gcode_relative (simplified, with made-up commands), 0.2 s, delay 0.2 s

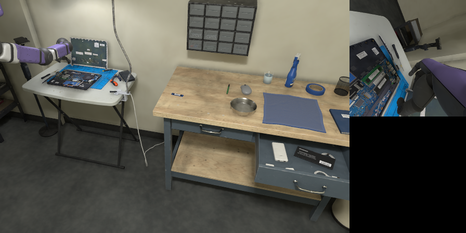R 711 194 197, 48 -7 -88, 8 100 -3, 39, tips 15 8 117, 15 87 117, 7 37 86, -9 31 78, -18 32 70. Base. Camera -833 -984 1042, 78 17 -61, 21 -98 0

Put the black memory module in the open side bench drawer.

G91 G1 X0.1 Y0.6 Z-18.9 A0.0 B0.0 C0.0 S39.4
